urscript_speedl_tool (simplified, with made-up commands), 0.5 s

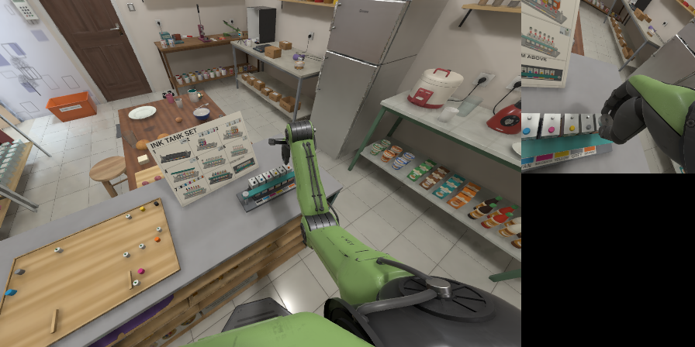R 106 508 530, 1 100 -6, 4 6 100, 18, tips 15 31 124, 23 64 125, 6 64 125, -10 43 56. Base. Camera 683, 0 75 66, 100 0 0

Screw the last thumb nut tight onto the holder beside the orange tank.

speedl(in_tool([0.002, 0.001, 0.001, 0.00, 0.00, 0.00]), a=5)
rq_move(247)
set_thumb([0.000, 0.000, 0.000])
set_index([0.000, 0.000, 0.000])
set_middle([0.000, 0.000, 0.000])
set_ring([0.000, 0.000, 0.000])
set_base([0.000, 0.000, -0.071])
